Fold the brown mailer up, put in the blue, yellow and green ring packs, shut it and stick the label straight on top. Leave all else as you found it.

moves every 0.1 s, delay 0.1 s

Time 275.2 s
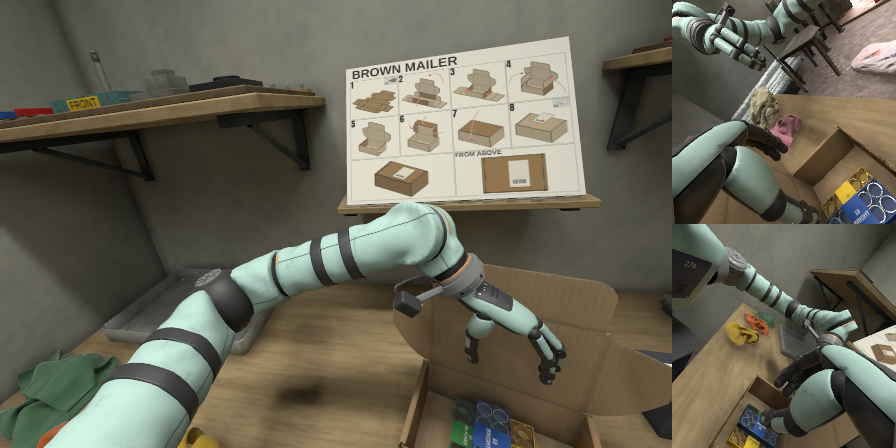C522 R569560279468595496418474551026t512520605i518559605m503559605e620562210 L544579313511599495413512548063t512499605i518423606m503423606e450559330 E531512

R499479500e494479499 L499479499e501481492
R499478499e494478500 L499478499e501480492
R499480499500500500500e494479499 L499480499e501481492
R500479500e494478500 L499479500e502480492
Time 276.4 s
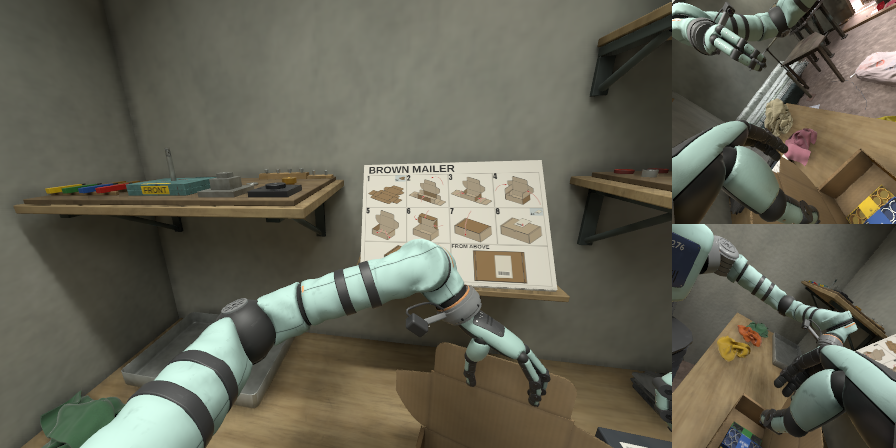C516 R579567294468595496419475552026t512520605i518559605m503559605e622565222 L554586328510599494414512549063t512499605i518423606m503423606e460565336 E531512

R499488500e496486500 L499488500e503488495
R499493500 L499493499500500500500e503494497
Le503500499
hold
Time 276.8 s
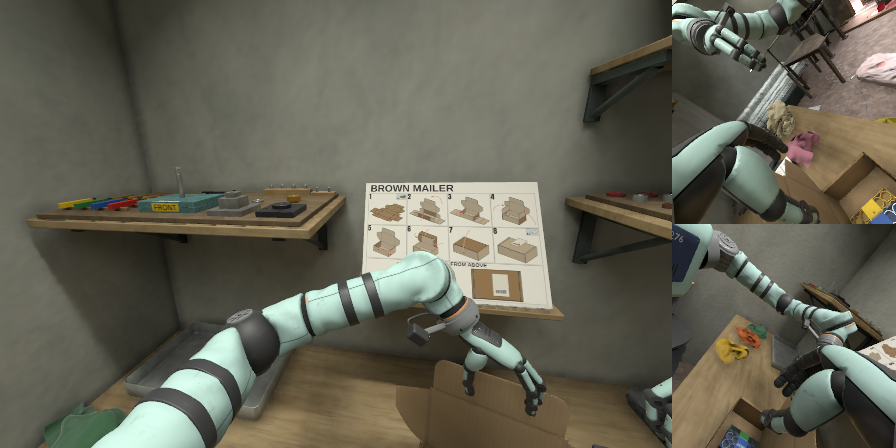C515 R580570297468595496419475552026t512520605i518559605m503559605e623566224 L555589331510599494414512549063t512499605i518423606m503423606e462567337 E531512

hold
hold
hold
E498503
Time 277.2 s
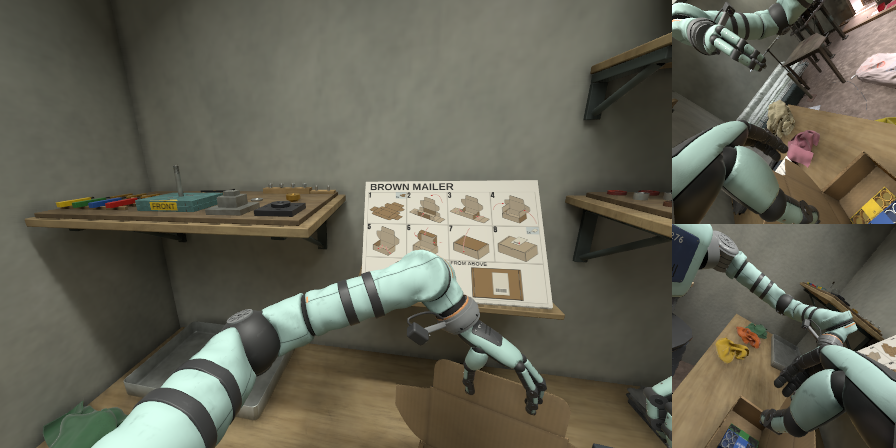C515 R580569297468595496419475552026t512520605i518559605m503559605e622566224 L555589330510599494414512549063t512499605i518423606m503423606e462567336 E531512

E484521
L499498500 E462551
E437584
E419607
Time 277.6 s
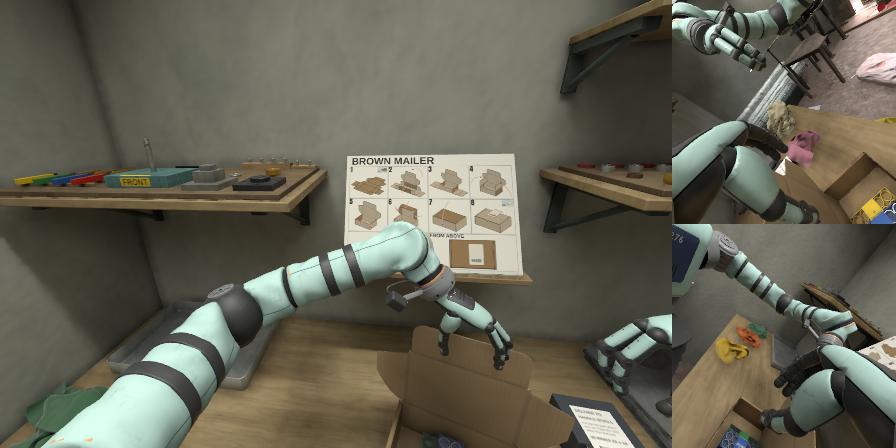C522 R573566305468595493414475545026t512520605i518559605m503559605e622563236 L545586336511599495409512541063t512499605i518423606m503423606e452564333 E525520

E415613
E425601
E447570
hold
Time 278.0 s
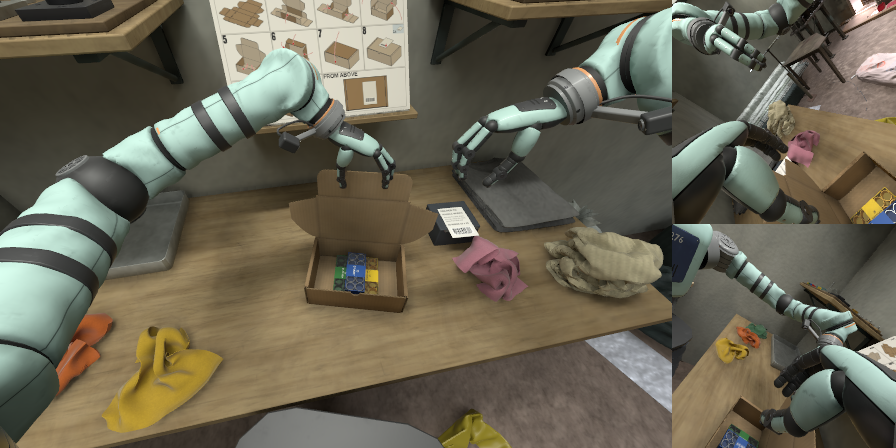C551 R540556332473595482404475510026t512520605i518559605m503559605e610553286 L502576351512599499401512504063t512499605i518423606m503423606e417554313 E504548

hold
hold
hold
hold
hold
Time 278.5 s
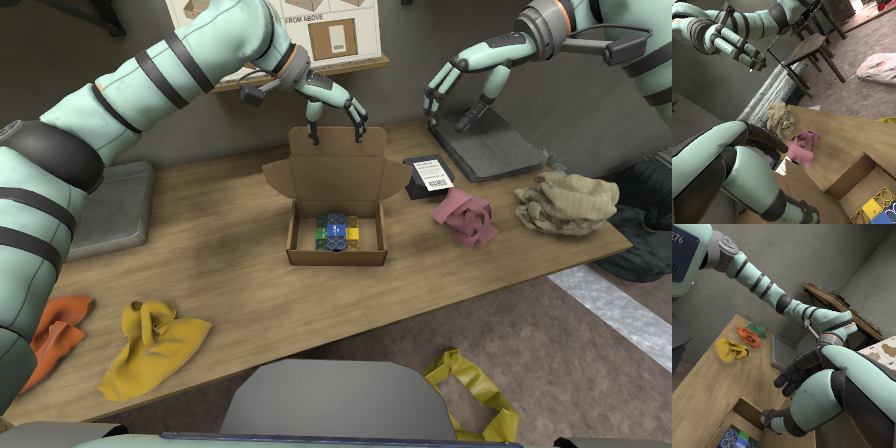C554 R536555334474595480403475506026t512520605i518559605m503559605e608552292 L497575352512599500401512500063t512499605i518423606m503423606e413553311 E501551

hold
R499499500500501500500
R498500503500503500500
R496501509501506501500
R494503516502509501500e498498502
R494506524503512501500e498496502
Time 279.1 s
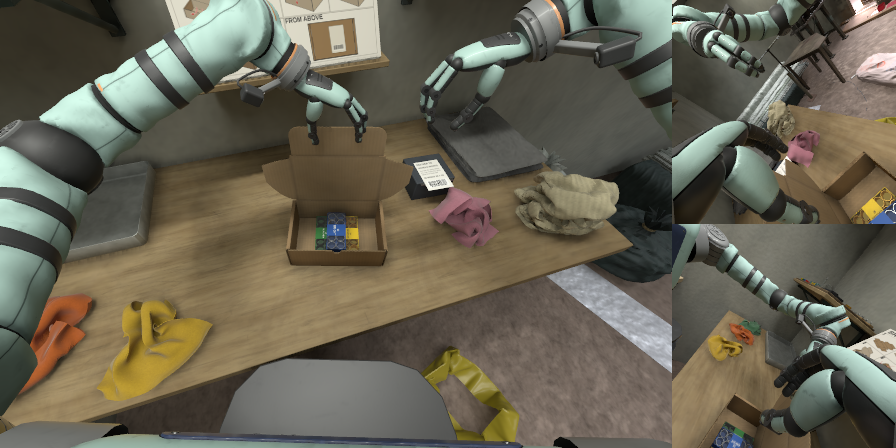C554 R534556338472594483404474512026t512520605i518559605m503559605e608552292 L497575352512599500401512500063t512499605i518423606m503423606e413553311 E501551

R494508532505516501500e497498503
R495509539508519502500e497499503
R498510547511522502500e496499504
R503509553515523501500e497498502
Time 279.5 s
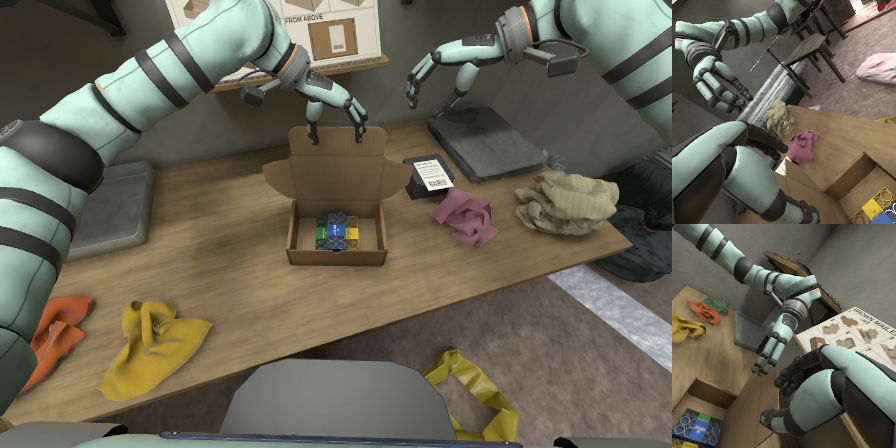C554 R532561354468595498411470533026t512520605i518559605m503558605e607551293 L497575352512599500401512500063t512499605i518423606m503423606e413553311 E501551

R508508557520523500500e497499502
R514504559525523499500e496498504
R518499559530521498500e496497504
R521492555534518496500e497497502
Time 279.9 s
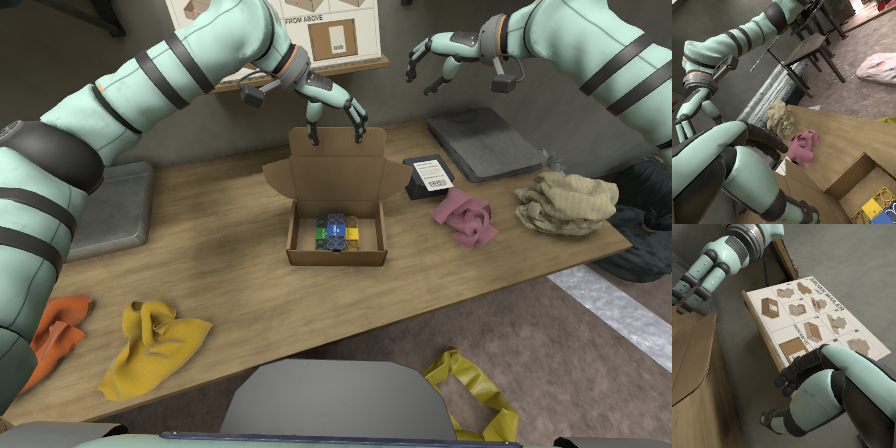C554 R537564381473589537425457550026t512520605i518559605m503558605e605550294 L497575352512599500401512500063t512499605i518423606m503423606e413553311 E501551

R521485548538513494500e496498503
R518480538541508492500e496498503
R513477526542502490500e495498503
R506476513541496488500e495498504
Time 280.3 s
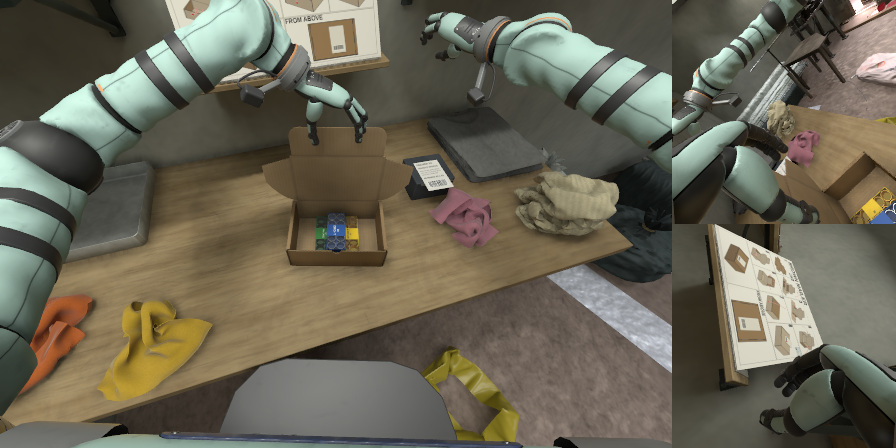C554 R545557403489556582427440532026t512520605i518559605m503558605e603548296 L497575351512599500401512500063t512499605i518423606m503423606e413553310 E501551

R499479501539491486500e495498504
R492486489536485484500e495498505
R488496480532480483500
R486506472526476482500
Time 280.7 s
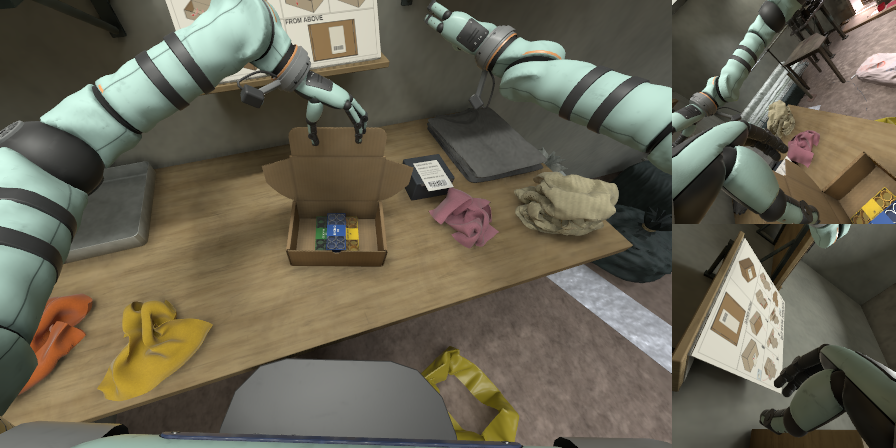C554 R544549403479507598414452485026t512520605i518559605m503558605e603547297 L497575352512599500401512500063t512499605i518423606m503423606e413553311 E501551

R487514467520474482500
R491521464515473483500
R495525463510474483500
R500527464505476484500
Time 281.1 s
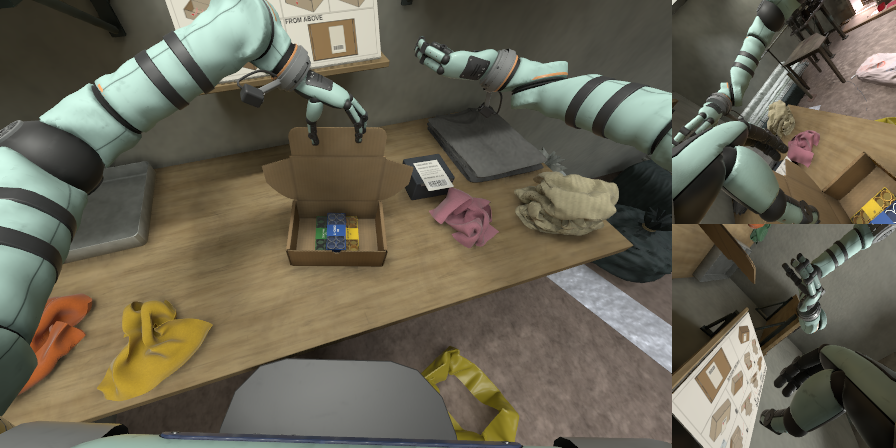C554 R539556388443491582420484443026t512520605i518559605m503558605e602545297 L497575351512599500401512500063t512499605i518423606m503423606e413553310 E501551

R504527467501478486500
R507524470498480487500
R509519475497483489500
R508515479496487491500
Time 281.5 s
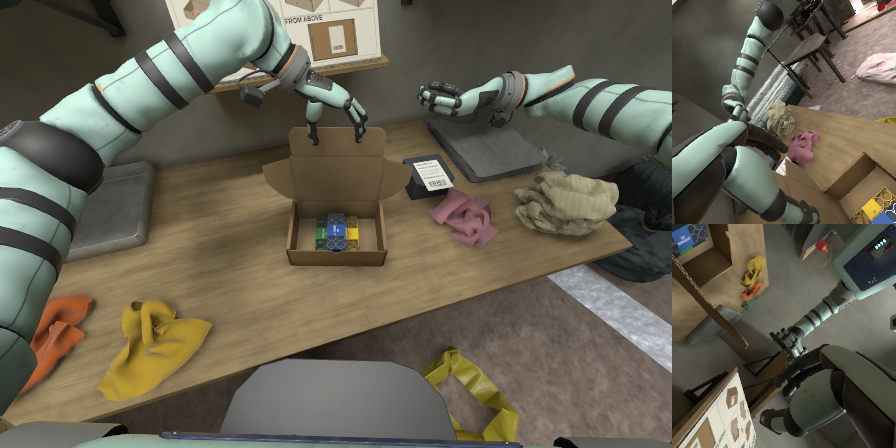C554 R540568374420504561439499420026t512520605i518559605m503558605e602544297 L497575352512599500401512500063t512499605i518423606m503423606e413553310 E501551

R506510484496491493500
R505506489498494495500
R502502494499497497500
hold
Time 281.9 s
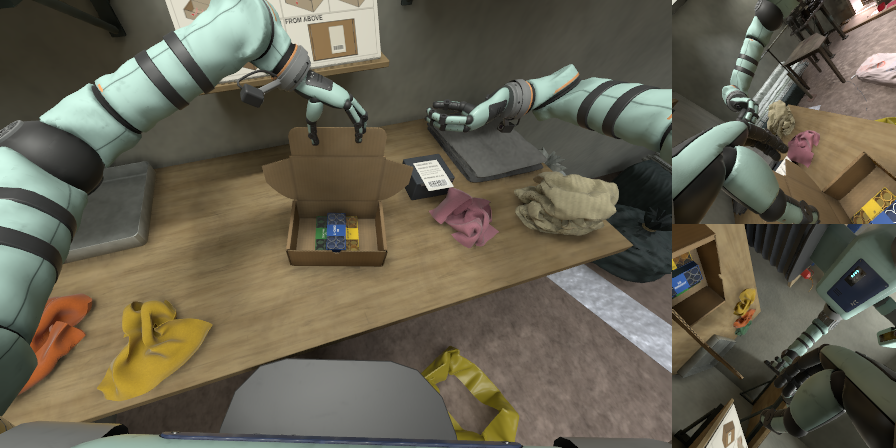C554 R543573368415513550449500414026t512520605i518559605m503558605e601544297 L497575351512599500401512500063t512499605i518423606m503423606e413553311 E501551

hold
R499498498
hold
R497501498t500496500i500504500m500504500 L492507497498500499500t500496500i500504500m500505500
R491506498e494503505 L478523494495501497500t500490500i500509500m500510500
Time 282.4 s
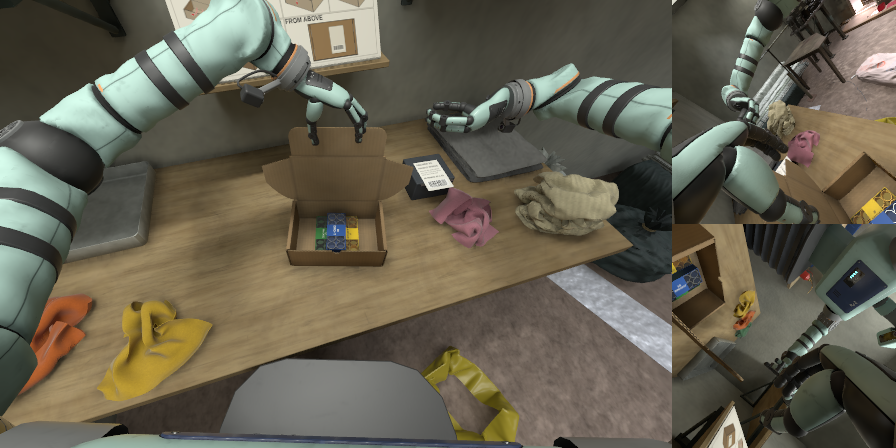C554 R543573368415514550449500414026t512520605i518559605m503558605e601544297 L497575351512599499401512500063t512499605i518423606m503423606e413553311 E501551

R486510498e492505507 L466535492493502495500t500489500i500511500m500512500
R484511499e492506506 L462538490492502496500t500489500i500511500m500512500
R485511498500500500500 L462538489492501499500t500491500i500504500m500506500
R486512498 L464538488493500502500t500497500i500505500m500505500
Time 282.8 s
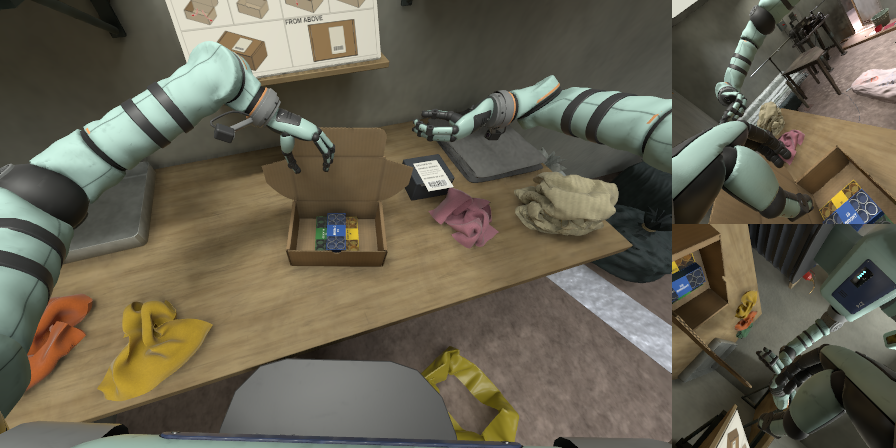C554 R538578368414514550450500414033t512516605i518563605m503562605e599545299 L483591348518598489402518501040t512487605i518435606m503436606e404563305 E501551

R487510498 L465537487493500504500t500497500i500504500
R488509498 L467536486493500505500m500503499
R488508498 L475538487495499506500t501490498i500508498m500504498
R488506498 L490542490498500507500t500499500i500501500m500501500
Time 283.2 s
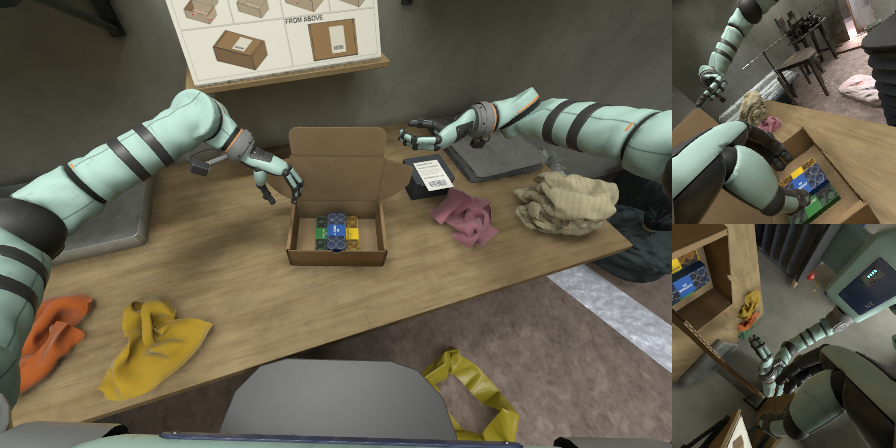C554 R532583368414514550450500414034t512516605i518563605m503562605e597548300 L468608342512597479401512498032t512484605i518439606m504439605e395571297 E501551

R489504499 L502544492500501506500i500499500m500499500
R490503499 L508543495502501505500t500503501m500498501
R491502498 L509541497502501504500
R491501498 L505538498
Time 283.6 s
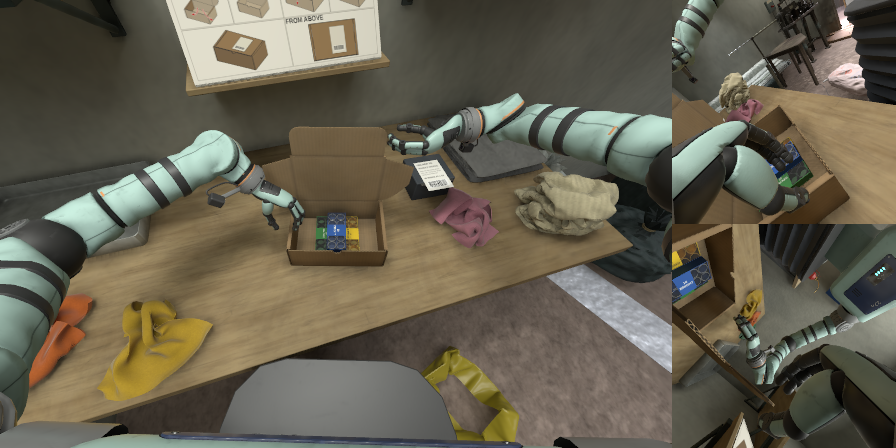C554 R527586368414514550450500414034t512516605i518563605m503562605e595550302 L468628340504598479400504500030t513482605i518439605m504439605e397579295 E501551

R490500499 L501535498
R489500498 L500532498
R489500498 L500528499
R490501499 L499523499
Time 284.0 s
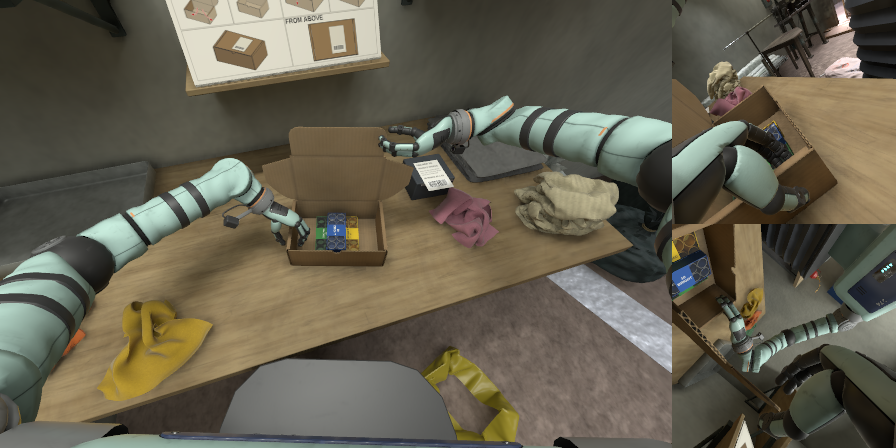C554 R523587368414514550450500414034t512516605i518563605m503562605e594550303 L469644339503598479400503500031t513482605i518439605m503439605e403587293 E501551

R493500499 L499516499
R497499498 L500507499
hold
hold
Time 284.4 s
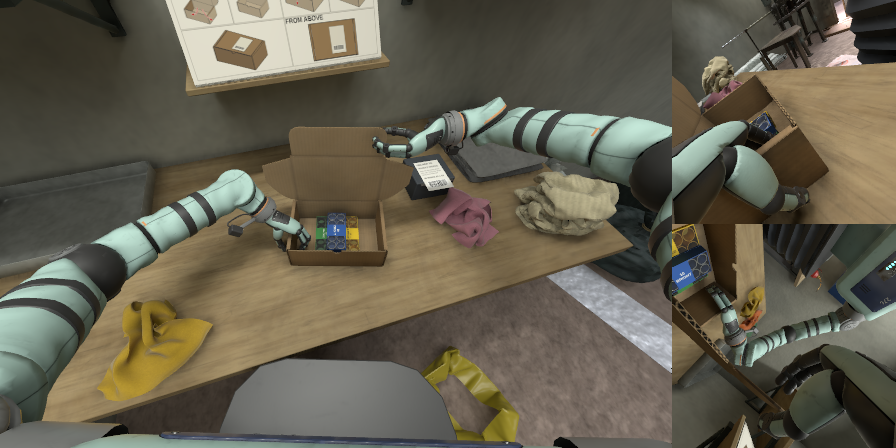C554 R520587368414514550450500414034t512516605i518563605m503562605e592551303 L469650339503598479400503500031t513482605i518439605m503439605e406591292 E501551

L500498499
hold
Rt500507500i500495500m500495500 Lt500493500i500505500m500505500
L499499499
Rm500495500 L499500499500500501500i500505500m500505500
Rt500506500i500495500m500495500 L499500499t500495500i500505500m500505500
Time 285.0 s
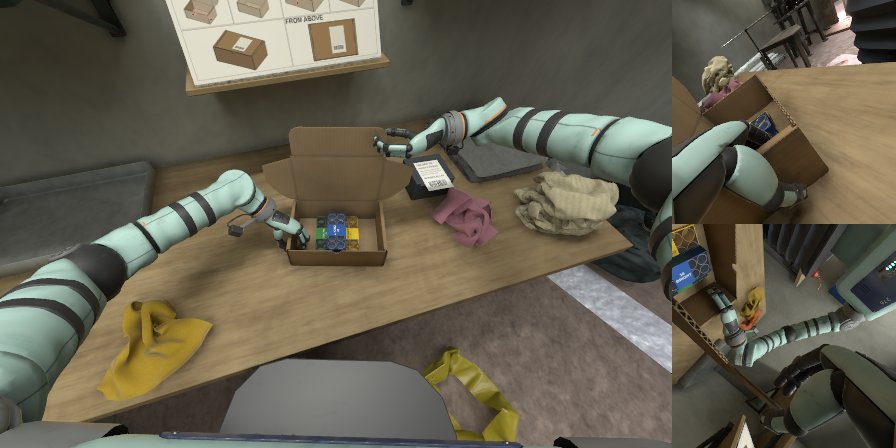C554 R521587368414514550450500414024t512521605i518559605m503558605e592551303 L469651339503598479400503500021t513477605i518443605m504443605e405591292 E501551

Rt500505500i500495500m500495500 L500500499500501501500t500495500i500505500m500505500
Ri500495500m500495500 L499500499501501502500t500495500i500505500m500505500
Rt500505500i500495500m500495500 L499500499t500494500i500506500m500506500
Rt500505500i500495500m500495500 L499500499500500501500t500494500i500506500m500506500
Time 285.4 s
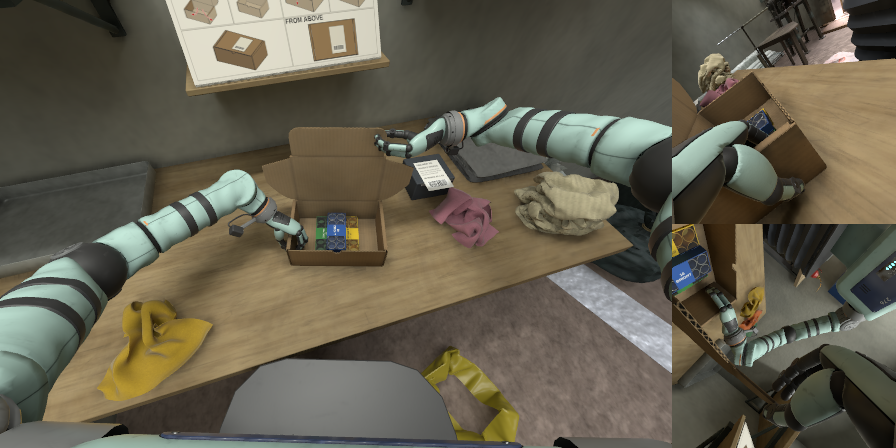C554 R521587368414514550450500414014t512526605i518553605m503553605e592551303 L468651339501598480400501501011t513472605i518448606m504448606e406591292 E501551

Rt500506500i500495500m500495500 L499502499t500494500i500503500m500501500
R500498498t500506500i500495500m500494500 L499504498t500495498i500504498m500502498
Rt500506500i500495500m500494500 L499506498t501487494i499509496m500505497
Rt500501499i500494500m500499499 L500507499t502479490i499515494m500509496
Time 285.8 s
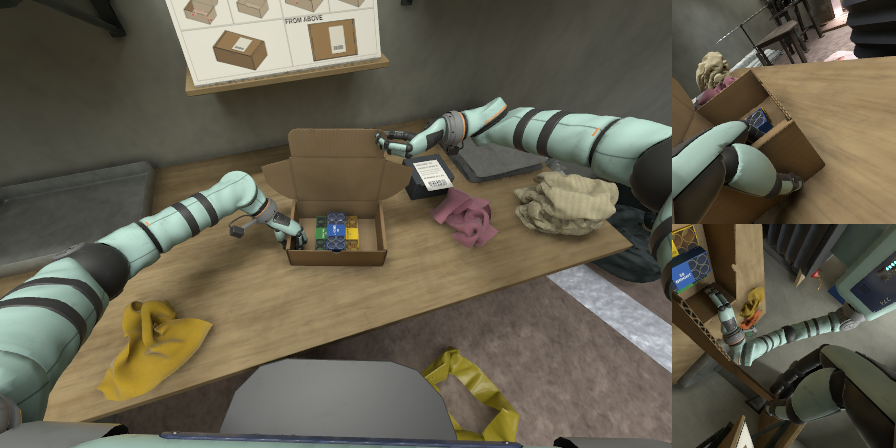C554 R521587368414514550450500414005t512531605i518548606m503548606e592551303 L468653340500598479400500501006t513469605i518451606m503450605e406591293 E501551

R499499498504499500500t500503499m500498499 L499506499t503476489i499516494
R499500496511498500500t501514495i499495497m501495497 L499505498i499515494
R499502496516497500500t502523492i498490495m501492497
R499502496518497499500t503529487i498486492m501491496 Lt502477489
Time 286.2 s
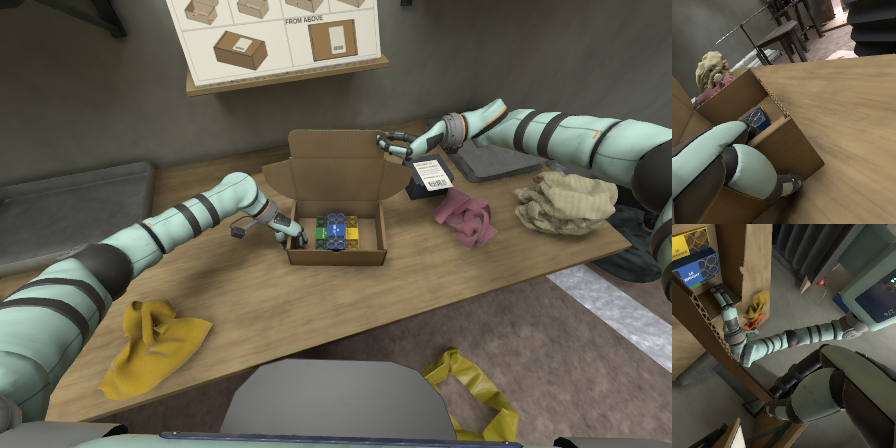C554 R521588367413508549452510413002t512531605i518545606m503546605e593552303 L468653340500598480400500501004t513468604i517452605m503452605e407592293 E501551

R499503496518497498500
R499504496517496498500t503526488
R499504497517496497500i500485493e501498499
R500506498518497497500e502498499
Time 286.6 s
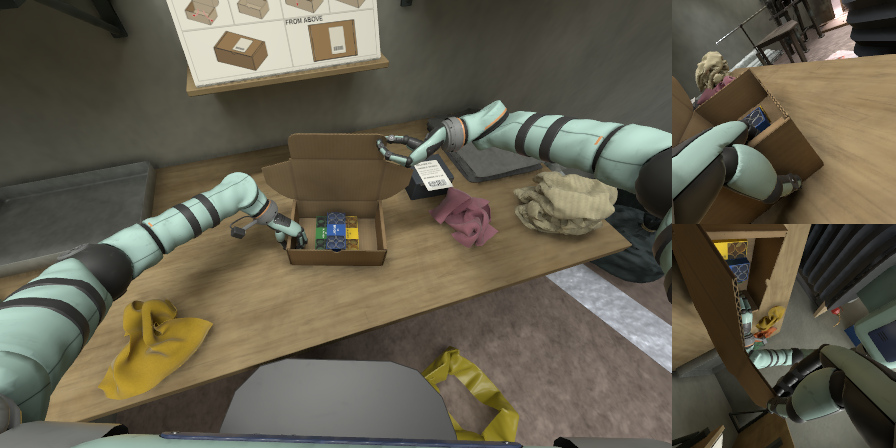C554 R520588365410497544458534416000t512533605i516545605m504545605e594553303 L468653340500598480400500501004t513468604i516452605m503452605e407592294 E501551

R500507498518497496500
R500508497517496496500
R500509498517497496500
R500510498517497495500
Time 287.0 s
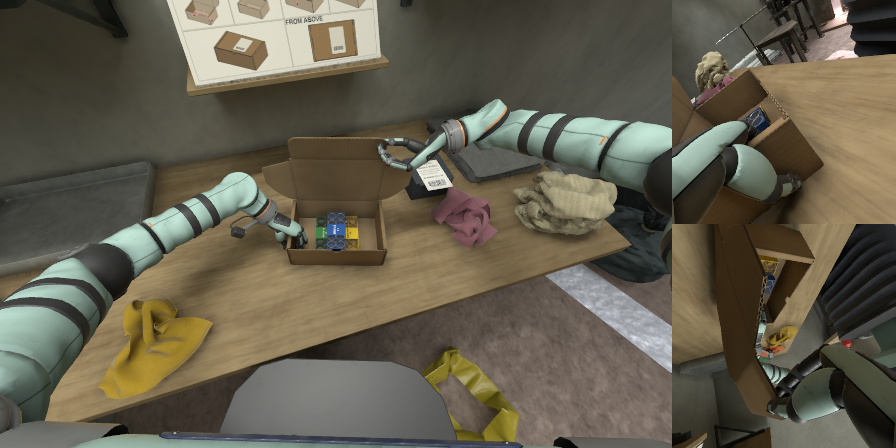C554 R521589364407490536465557426000t511533605i515545605m504544605e595551303 L468653341500598480400500501004t512468604i516452605m503452605e407592294 E501551

R500511498517497494500
R500512499517498494500
R500510500517498494500
R500509499517498494500
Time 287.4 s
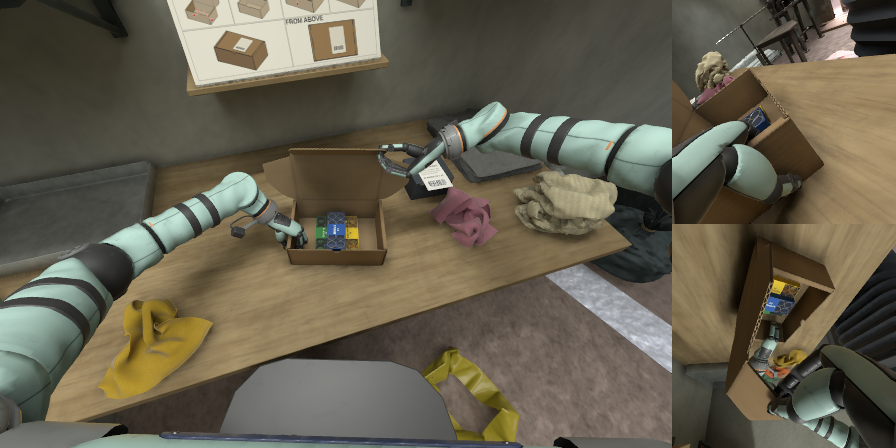C554 R521593363405489529473577442000t510533605i515543604m504543604e598551301 L468653341500598480400500501004t513468604i516452605m503452605e407592294 E501551

R500508498517498494500
R500508498517498494500
R500508499517499493500
R500508500517500493500
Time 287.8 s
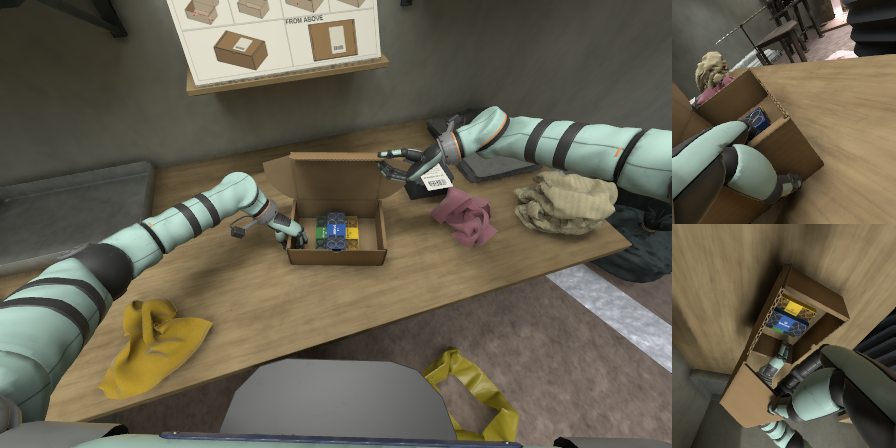C554 R521596362403490523482592464000t510533605i515543604m504543604e600551299 L468653340500598480400500501004t513468604i516452605m503452605e407592294 E501551

R500508500517500493500
R500508500517501493500e504495497
R499508500516501493500e503495498
R499508500516501493500 Lt501477490i501515493
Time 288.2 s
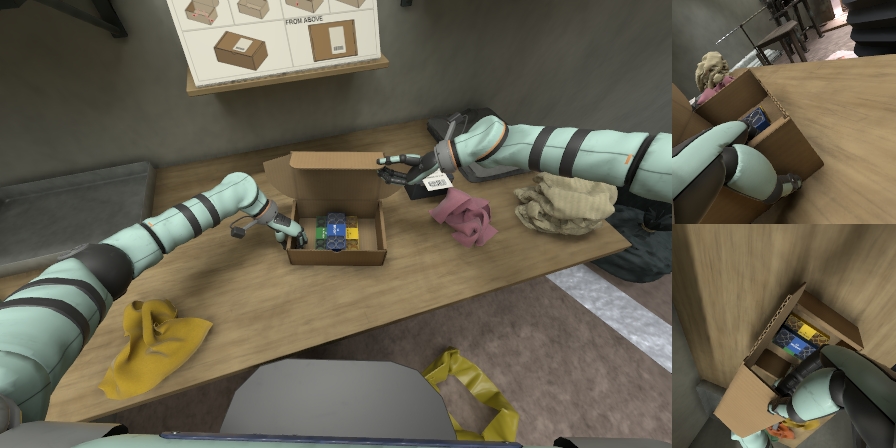C554 R521600361402494521493599493000t511533605i515543604m504543604e603549297 L468653340500598480400500501004t513468604i516452605m503452605e407592294 E501551

R500508501517502493500
R499507502517502493500
R499508501517503493500 Li498514494
R499508501517504493500
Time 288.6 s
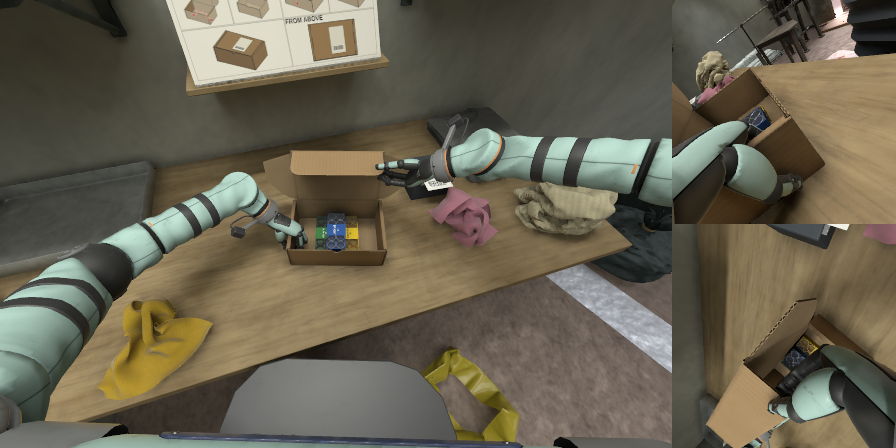C554 R520603362402498522502599516000t511534605i515544604m504543604e604549296 L468653340500598480400500501004t513469604i520453605m503452605e407591293 E501551

R499507502517504494500t506525488i501488494m500493496
R499507503516504494500
R499507503516504494500
R499507503517505494500
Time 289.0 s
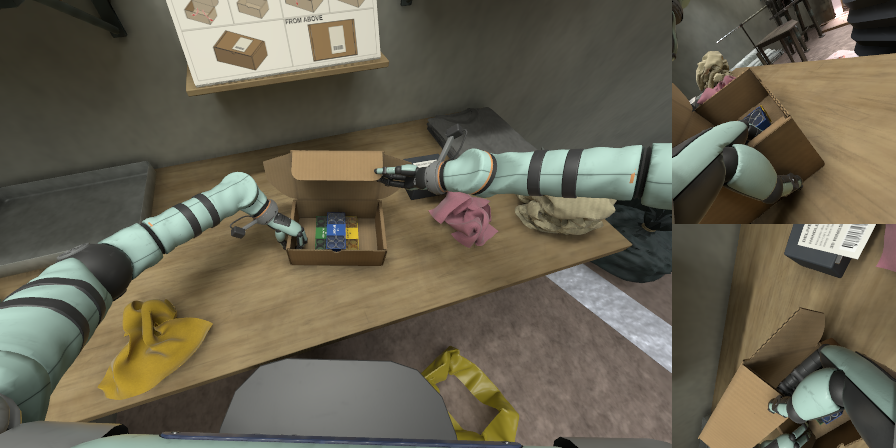C554 R520606363404501527512591540000t511534604i514544604m504544605e604548296 L468653340500598480400500500004t513469604i520453605m503452605e407591294 E501551

R499507504517505495500
R499507504517505496500
R499507504517505497500
R499507504517505497500
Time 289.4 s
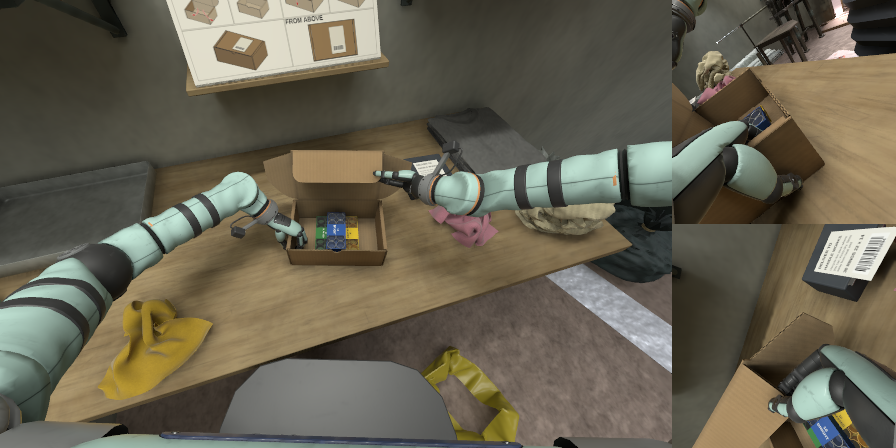C554 R521609364406499533521576561000t511535604i514545605m504544605e600546299 L468653340500598480400500501004t513469604i520453605m503452605e407591294 E501551

R499506504514505497500
R499504502507503499500t505523489i502486493m500491495
hold
R499500500500501500500
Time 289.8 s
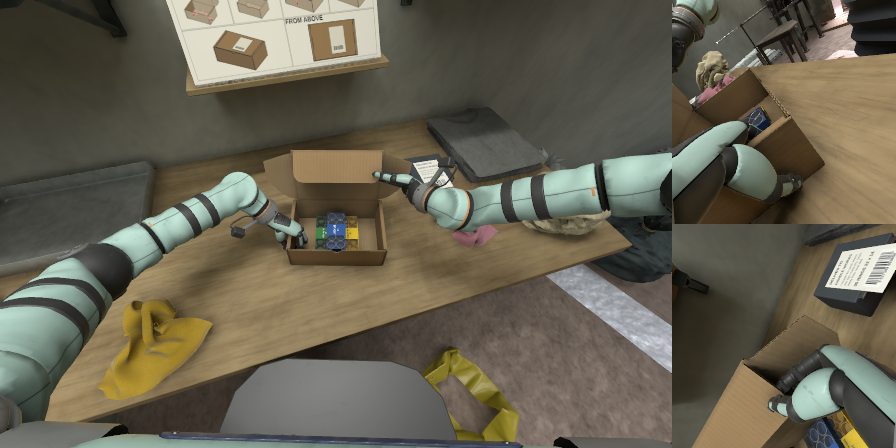C554 R520611366407496537525565572000t513535604i519545605m503544605e598550300 L468653340500598480400500500004t513469604i520453605m503452605e407591293 E501551

Rt501523489i494484492
hold
R500499500
hold
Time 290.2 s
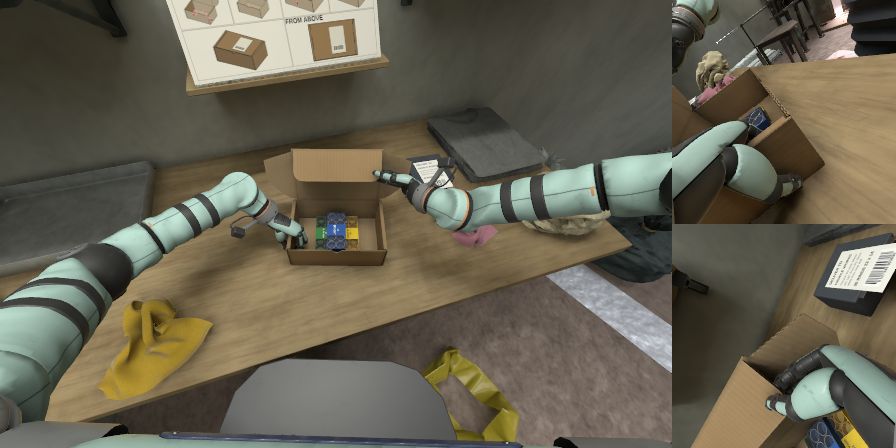C554 R520611366407496537526564572000t514535604i519545605m503543604e598550300 L468653340500598480400500500004t513468604i520453605m503452605e407591293 E501551

L500499500500500500500
hold
hold
hold
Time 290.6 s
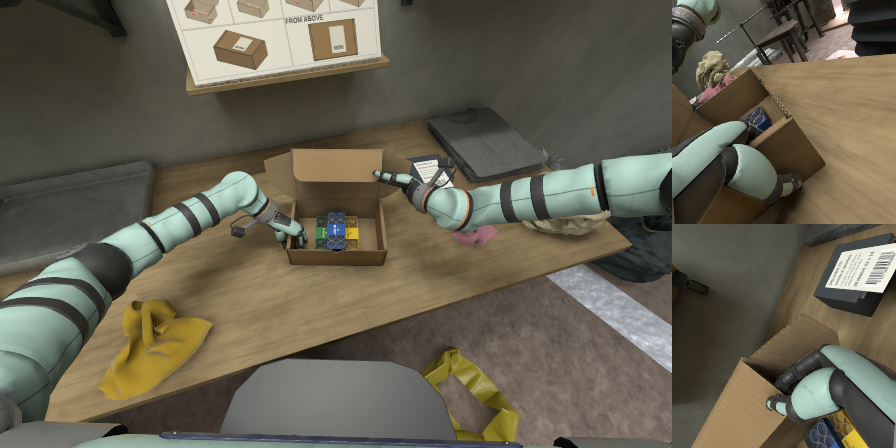C554 R521611366407496537526564572000t514535604i518545605m503543604e598550300 L469653340500598480400500500004t513469604i520453605m503452605e407591293 E501551

Rt500523489 L500499499t502476489i497515493
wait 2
L500499500
hold
L500499499
Rt499522490m502491495
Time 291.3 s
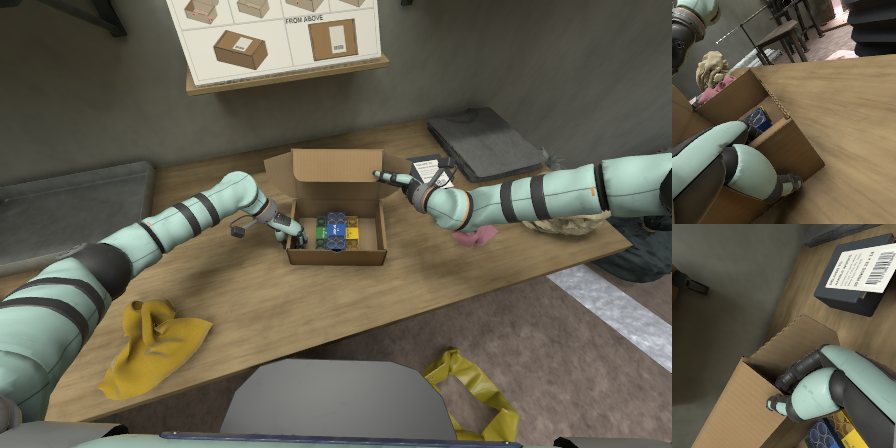C554 R521611366407496537526564572000t514535604i518545605m502544604e598550300 L468653340500598480400500501004t513468604i517452605m503452605e407591293 E501551

hold
hold
R500497497492498502500t499514494i499490495m499495497 Lt501485494i500509496m501504498
R500494495485496504500t500503499i500498499m498499499 Lt500497500i500502500m500501500
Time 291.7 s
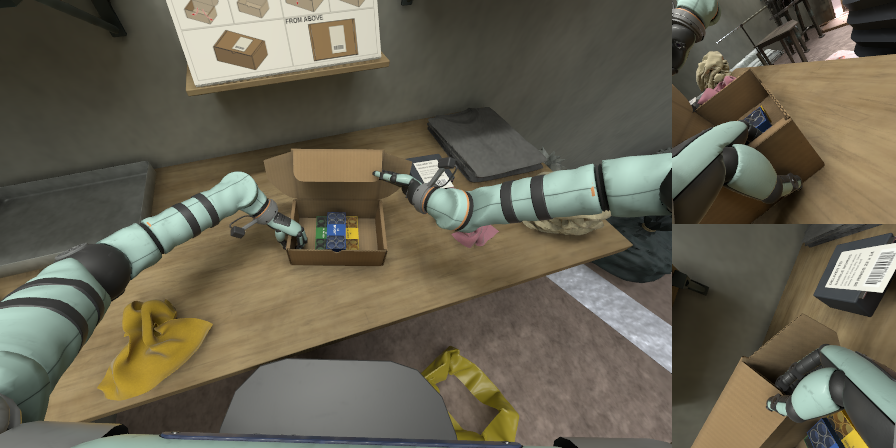C554 R521611365407496537525566571000t513534604i518545605m506544604e598550300 L468653340500598480400500501004t513468604i517452605m503452605e407591293 E501551

R500492494483495504500t500499500i500501500m498501500 Lt500501500i500499500m500499500
R500492494483495504500t500499500i500502500m499501500 Lt500501500i500499500m500499500
R500492494482495505500t500499500i500502500m500502500 Lt500501499i500498499m500498499
R500492494482495505500t500498500i500503500m500503500 Lt500502500i500497500m500497500
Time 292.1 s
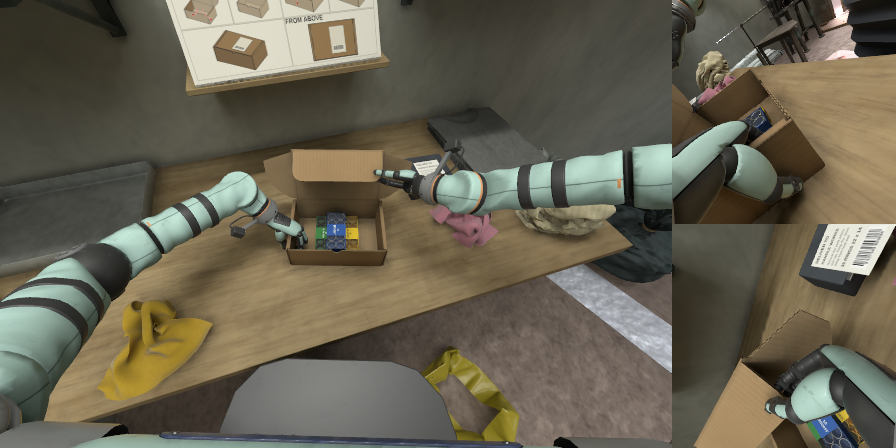C554 R521608363405498531516583553001t513532605i518546605m504545605e602546298 L468653340500598480400500500008t513471605i517451605m503450605e407591293 E501551

R500492495483495504500t500493499i500508500m500508500 L499500499t500508500i500492500m500492500
R500492494483495505500t500486499i500513501m500512501 L497500499t500513499i500489500m500489500
R502491495483496506500t499484498i500512500m500513500 L497498499t500510500i500491500m500492500
R504491495483496506500t499486498m500509500 L498493499
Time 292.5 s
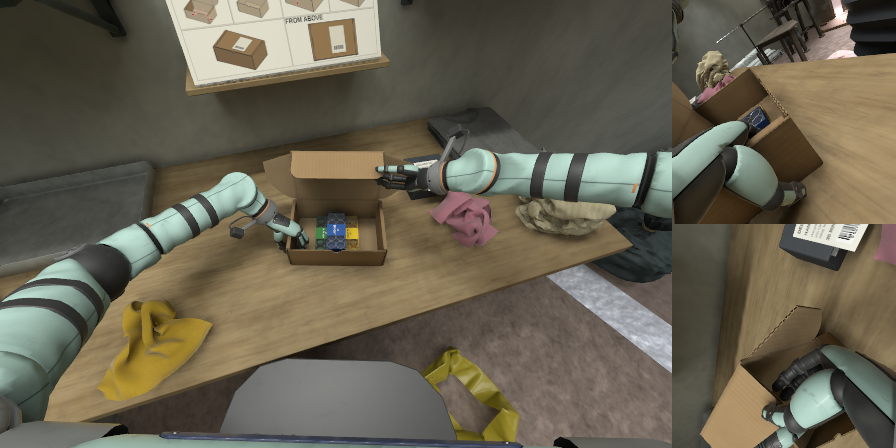C554 R521605361403499525506595530020t513522604i518556605m504554605e606551294 L468653340500598479400500500025t513479604i517442605m503442605e407591292 E501551

R504491496483497507500t500493499i500503500m500505500 L498480499
R505491496484497507500t500501500 L498467499
R509491496484497507500t500504501 L498459499500501500500
R513491496484498507500 L498457499
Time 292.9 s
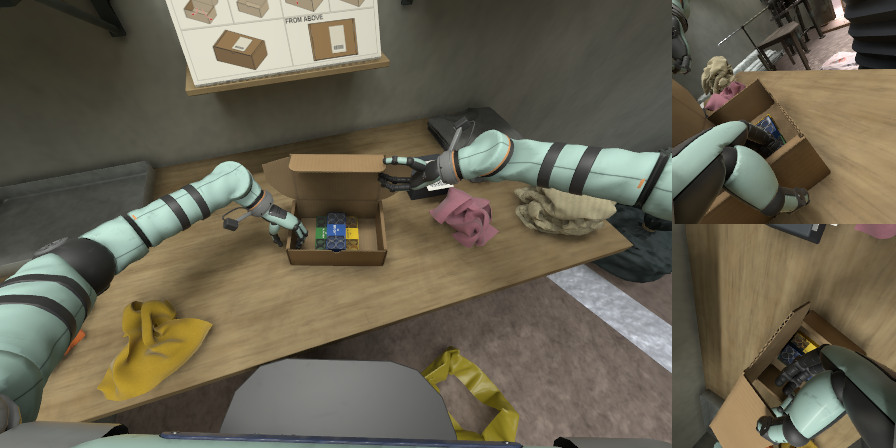C554 R524602359402495521496600504034t513514603i518561605m504561605e608553292 L467643340500598480400500501031t512483605i517439605m503440605e403588293 E501551

R521491496484500507500 L497462500502502499500
R527492497483501507500 L495469501505504497500
R528493498483501507500 L493478503509506494500
R526494499484502507500 L491485504511508493500
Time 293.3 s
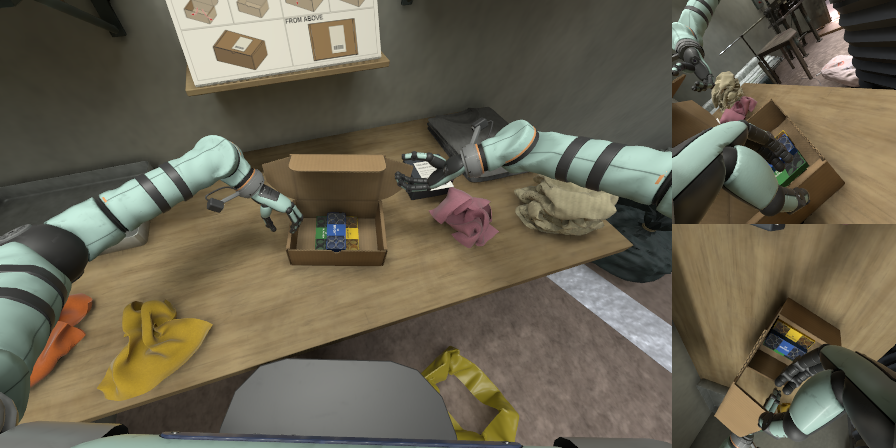C554 R533598358403490523485596478031t513517604i518561605m504561605e610554290 L465628341502599486400503505031t512483605i517439605m503440605e397580294 E501551

R519496500484503505500e499498501 L490489505512509493500
R512499501483504503500e496497504 L490491505513509492500
R507502502483505502500e494500507 L489491505514509492500
R504503503483505502500 L489491505514509492500
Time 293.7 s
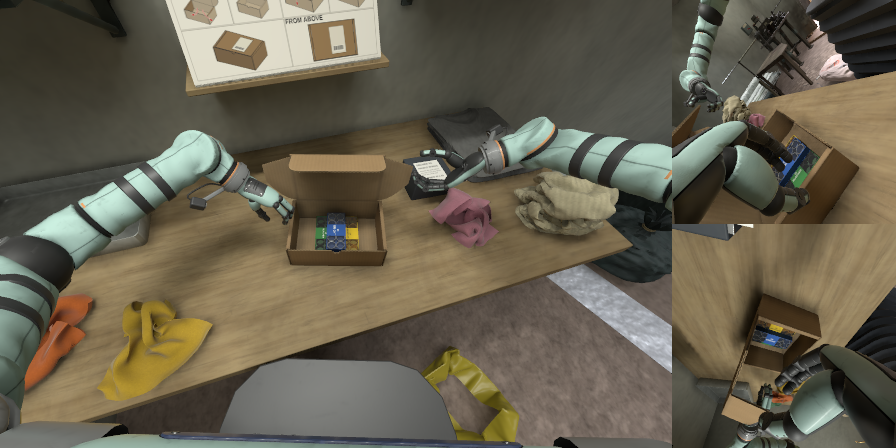C554 R541598359406490531476586456031t513517604i518561605m504561605e610553289 L462624344513599505403512520031t512483605i517439605m503440605e393581290 E501551

R503503504483506501500 L490491505513509492500
R502503504483506501500 L490492505513509492500
R503504503483505501500 L490492505514509492500
R503503503483505501500 L490491506514509493500
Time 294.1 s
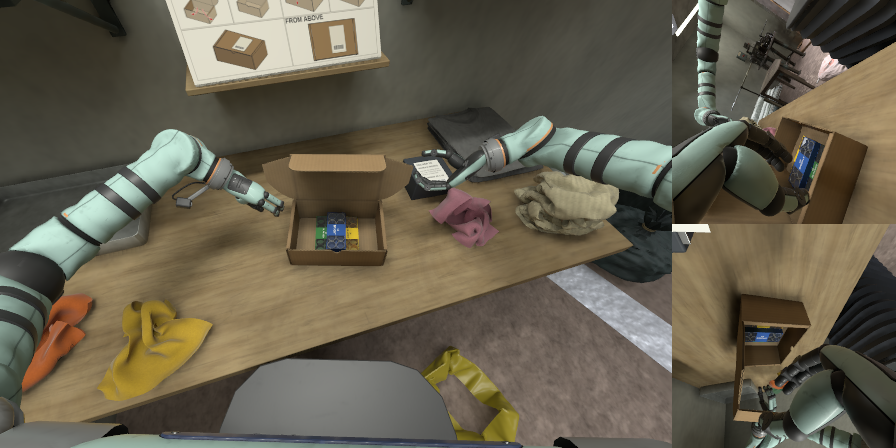C554 R543600362409498541470571437031t513517604i518561605m504561605e608553292 L458620347527594522409518537031t512483605i517439605m503440605e390584286 E501551

R503503504483506500500 L490491506514509493500
R503504504482506500500 L490492505513509492500
R503503504483506501500 L490492505513509492500
R503503504483506501500 L490492506514509492500
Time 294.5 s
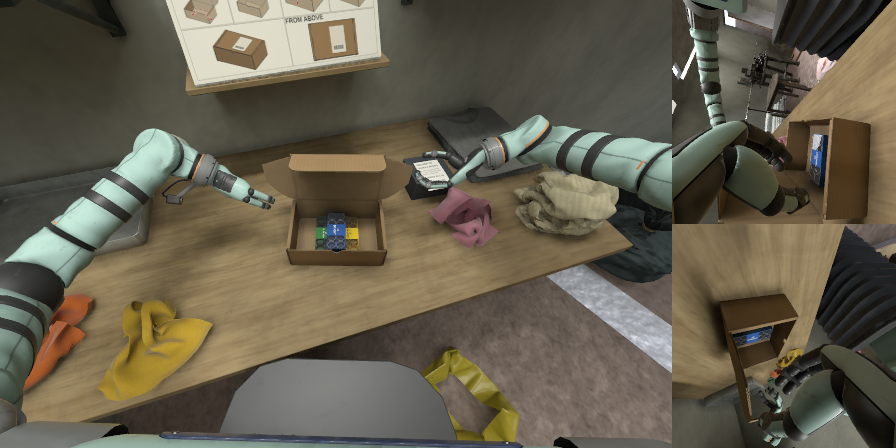C554 R545603364413511548462549421031t513517604i518561605m504561605e604555295 L453616351544582537418519555031t512483605i517439605m503440605e390587282 E501551

R503503504483505501500 L490492506514509493500
R503503504483505501500 L490492506514509493500
R503503504483506501500 L490492506514509492500
R503503504483506501500 L490492506513509492500
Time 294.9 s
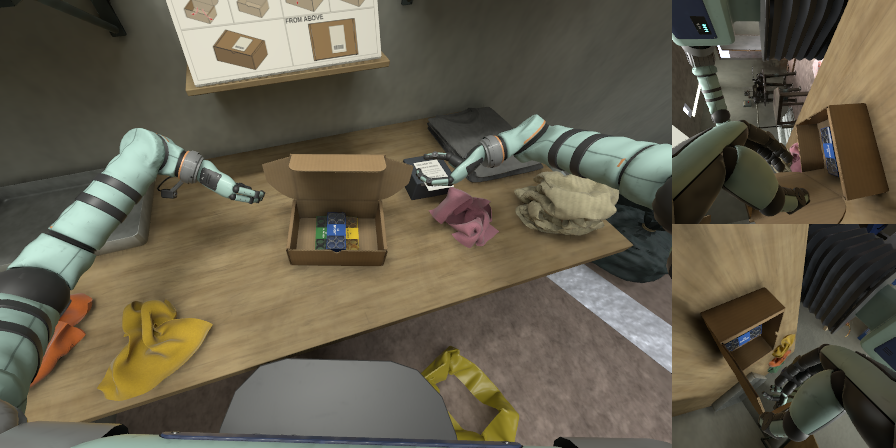C554 R546605366416522551456529415031t513517604i518561605m504561605e601556298 L450613354557569545428515568031t512483605i517439605m503440605e391589282 E501551

R503503504483506501500 L490492506513509493500
R502503504484505501500 L490492507514508493500
R498503503487504501500 L490491507514508492500
R492504501490504500500 L491492508513509492500
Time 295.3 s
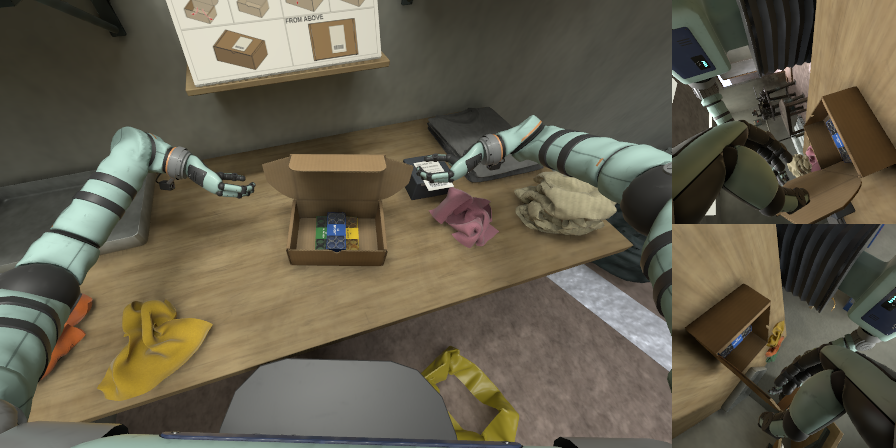C554 R548608369420533550449507414031t513517604i518561605m504561605e595559301 L445609357570551549439507579031t512483605i517439605m503440605e393590283 E501551

R486505498494503500500 L496495515511507494500
R482506497 L502497522508505496500
R479506496 L510500525e533488531
R480505496500500500500 L517504524e537490528
